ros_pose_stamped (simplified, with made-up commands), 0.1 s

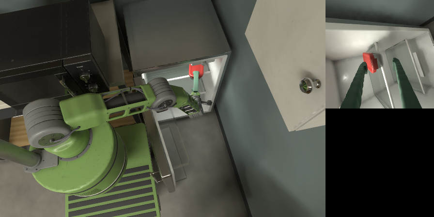R 480 -637 46, 83 -25 -49, -47 14 -87, 105. Camera -268 -367 1347, 42 -2 -91, -18 -98 -7
pose: {position: {x: 0.4802, y: -0.6373, z: 0.0464}, orientation: {x: -0.518, y: 0.692, z: -0.402, w: 0.301}}
gripper: {position: 0.1048}

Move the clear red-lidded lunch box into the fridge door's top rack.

pose: {position: {x: 0.4862, y: -0.6389, z: 0.0460}, orientation: {x: -0.518, y: 0.692, z: -0.403, w: 0.301}}
gripper: {position: 0.0998}
